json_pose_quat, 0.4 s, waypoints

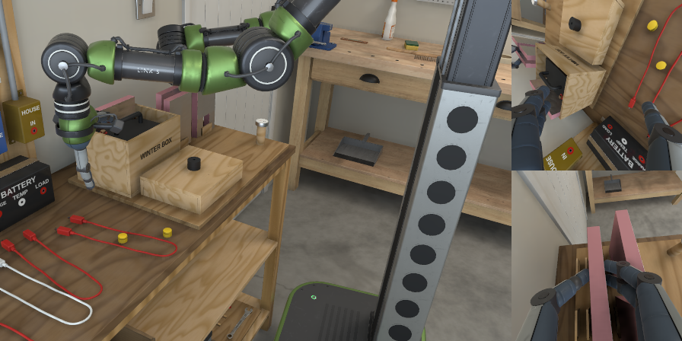R 654 -110 170, -11 -64 -76, -99 17 0, 15, tips 0 -15 145, 12 17 146, -12 17 146. L 606 413 191, 10 -64 -76, -12 76 -64, 126, tips 0 75 145, 12 -74 147, -12 -74 147. Base. Camera 70 1191 642, 22 -86 -47, -96 -28 7
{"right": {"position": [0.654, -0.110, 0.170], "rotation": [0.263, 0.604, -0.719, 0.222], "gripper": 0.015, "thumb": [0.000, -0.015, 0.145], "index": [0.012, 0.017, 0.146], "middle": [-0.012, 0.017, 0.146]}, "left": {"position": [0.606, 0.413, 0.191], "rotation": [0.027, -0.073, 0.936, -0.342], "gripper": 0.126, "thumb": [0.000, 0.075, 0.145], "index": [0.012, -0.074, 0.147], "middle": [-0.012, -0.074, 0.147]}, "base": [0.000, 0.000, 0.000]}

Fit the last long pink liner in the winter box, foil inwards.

{"right": {"position": [0.654, -0.110, 0.200], "rotation": [0.262, 0.604, -0.719, 0.222], "gripper": 0.000, "thumb": [0.000, -0.003, 0.140], "index": [0.012, 0.007, 0.143], "middle": [-0.012, 0.006, 0.143]}, "left": {"position": [0.606, 0.413, 0.192]}}
